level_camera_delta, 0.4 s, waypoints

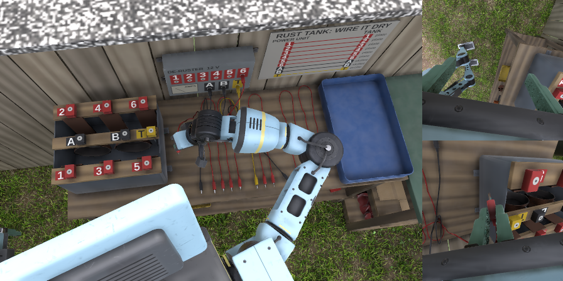R -93 1050 335, -45 89 1, -82 -41 -40, 12. L -522 974 -3, 1 100 0, -9 0 100, 110. Base. Camera 2075, 1 95 32, 100 -1 0

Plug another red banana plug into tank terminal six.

R451428571538477513489 L500500500 B500500500
